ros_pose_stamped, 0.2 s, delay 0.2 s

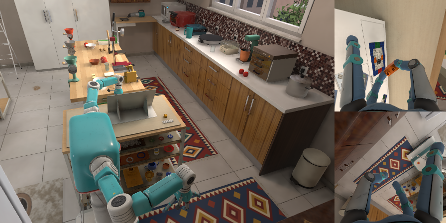R 358 -515 230, 1 0 -100, -7 100 0, 18, tips 0 -15 123, 95 0 110, 0 16 123, -96 0 108. L 293 728 99, -11 -19 -97, -67 74 -7, 25, tips 0 19 122, 85 0 117, 0 -19 122, -83 0 119. Base. Camera 23 -1069 1202, 32 76 -56, 93 -37 4
right_pose: {position: {x: 0.3577, y: -0.5146, z: 0.2297}, orientation: {x: -0.035, y: 0.999, z: -0.001, w: 0.004}}
right_gripper: {position: 0.0184}
right_thumb: {thumb_x: 0.0000, thumb_y: -0.0155, thumb_z: 0.1234}
right_index: {index_x: 0.0948, index_y: 0.0000, index_z: 0.1099}
right_middle: {middle_x: 0.0000, middle_y: 0.0163, middle_z: 0.1233}
right_ring: {ring_x: -0.0960, ring_y: 0.0000, ring_z: 0.1083}
left_pose: {position: {x: 0.2932, y: 0.7279, z: 0.0992}, orientation: {x: 0.351, y: -0.929, z: 0.071, w: 0.089}}
left_gripper: {position: 0.0252}
left_thumb: {thumb_x: 0.0000, thumb_y: 0.0193, thumb_z: 0.1224}
left_index: {index_x: 0.0852, index_y: 0.0000, index_z: 0.1174}
left_middle: {middle_x: 0.0000, middle_y: -0.0193, middle_z: 0.1224}
left_ring: {ring_x: -0.0829, ring_y: 0.0000, ring_z: 0.1189}
base: {forward: 0.0000, left: 0.0000, turn_left: 0.000}

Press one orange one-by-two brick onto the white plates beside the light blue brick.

right_pose: {position: {x: 0.3579, y: -0.5144, z: 0.2297}, orientation: {x: -0.035, y: 0.999, z: -0.001, w: 0.004}}
right_gripper: {position: 0.0191}
right_thumb: {thumb_x: 0.0000, thumb_y: -0.0161, thumb_z: 0.1228}
right_index: {index_x: 0.0971, index_y: 0.0000, index_z: 0.1076}
right_middle: {middle_x: 0.0000, middle_y: 0.0157, middle_z: 0.1227}
right_ring: {ring_x: -0.0958, ring_y: 0.0000, ring_z: 0.1086}
left_pose: {position: {x: 0.2881, y: 0.7045, z: 0.1469}, orientation: {x: 0.262, y: -0.958, z: 0.063, w: 0.094}}
left_gripper: {position: 0.0106}
left_thumb: {thumb_x: 0.0000, thumb_y: -0.0035, thumb_z: 0.1089}
left_index: {index_x: 0.0855, index_y: 0.0000, index_z: 0.1174}
left_middle: {middle_x: 0.0000, middle_y: 0.0129, middle_z: 0.1009}
left_ring: {ring_x: -0.0857, ring_y: 0.0000, ring_z: 0.1169}
base: {forward: 0.0001, left: 0.0000, turn_left: 0.000}
